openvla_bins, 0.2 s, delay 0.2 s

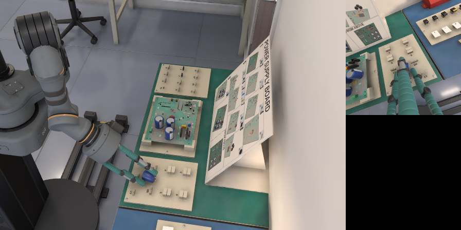R -78 173 1121, 71 56 42, 9 52 -85, 46. Base. Camera 1775, 0 -68 -73

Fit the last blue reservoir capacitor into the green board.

128 128 128 128 128 128 62 128 128 128
